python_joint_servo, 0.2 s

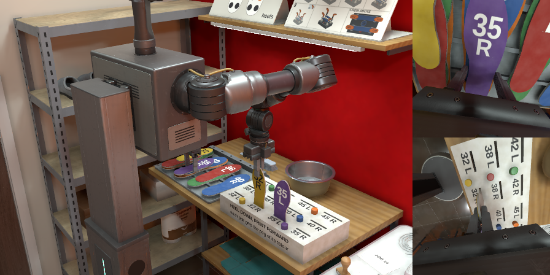R joints 93 15 -120 117 -61 -11 -77, 407 -125 952, 0 1 -100, 100 -8 0, 4. L joints 73 39 -124 82 -44 -8 -54, 476 366 781, 0 1 -100, -13 -99 -1, 59. Torso joints 860. Base. Camera -682 -1155 1722, 59 71 -39, 76 -65 -4
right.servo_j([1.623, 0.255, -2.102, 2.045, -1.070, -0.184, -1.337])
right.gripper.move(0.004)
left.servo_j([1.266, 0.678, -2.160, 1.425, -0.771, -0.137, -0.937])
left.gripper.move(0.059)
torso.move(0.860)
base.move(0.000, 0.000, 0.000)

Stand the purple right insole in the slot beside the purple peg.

right.servo_j([1.600, 0.252, -2.111, 2.030, -1.063, -0.202, -1.349])
right.gripper.move(0.000)
left.servo_j([1.299, 0.706, -2.153, 1.493, -0.784, -0.162, -0.934])
left.gripper.move(0.050)
